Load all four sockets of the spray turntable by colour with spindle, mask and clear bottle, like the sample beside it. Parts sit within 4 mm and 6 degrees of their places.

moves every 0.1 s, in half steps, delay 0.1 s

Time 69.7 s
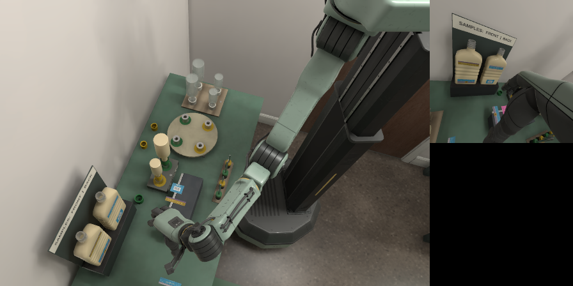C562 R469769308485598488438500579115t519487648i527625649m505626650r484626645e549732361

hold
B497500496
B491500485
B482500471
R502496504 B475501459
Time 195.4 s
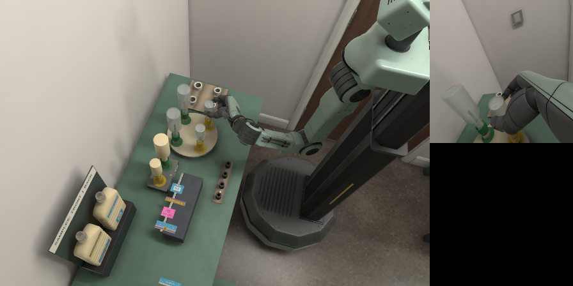C562 R506792448424557531537499593026t521525649i520586650m509554576r486552568e610809419

R533478486m500498509r500499506
R539468484m499500507r500499507
R532462488m499500505r500499506
R519462493m500501504r500498505
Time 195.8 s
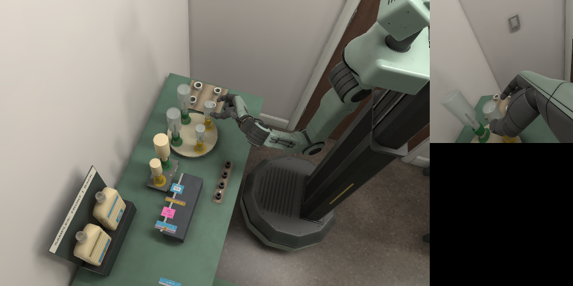C562 R513786445424557531537499593036t520518649i520594650m508552586r487550576e613809420

R508468497
R501476497
R499486498t500501500
R500496500
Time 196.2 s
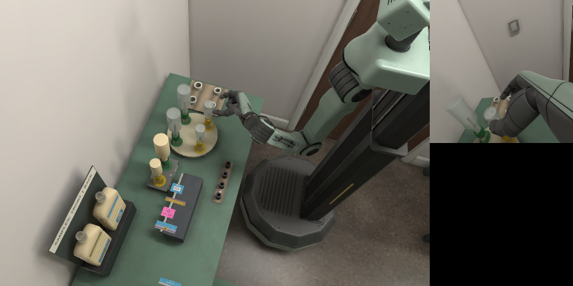C562 R515780444424557531537499593037t520517649i520594650m508553589r487548579e609809418

hold
hold
R500482500t500498500i500502500
R500466500t500494500i500505500
R500466500t500494500i500506500
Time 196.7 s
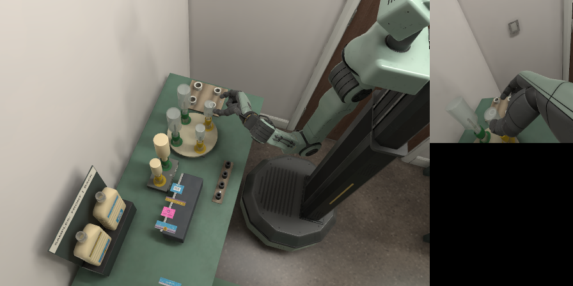C562 R515778445424557531537499593037t520518649i520595650m508553589r487548579e608809418

R500474500t500495500
R500484500
R500494500
hold
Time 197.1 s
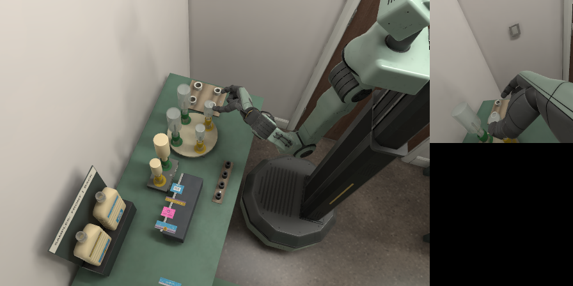C562 R515772444424557531537499593045t520512649i520600650m508553589r487548579e602808416

hold
hold
hold
hold
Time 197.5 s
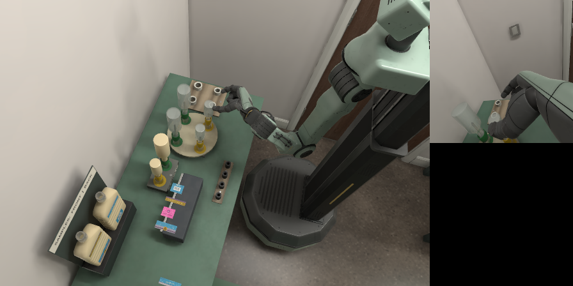C562 R515772444424557531537499593046t520512649i520600650m508553589r487548579e602808416

hold
hold
hold
hold
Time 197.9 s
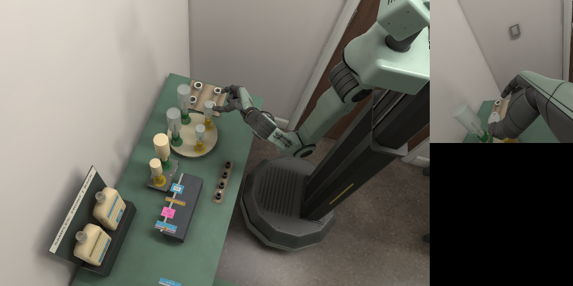C562 R515772444424557531537499593046t520512649i520600650m508553589r487548579e602808416

done
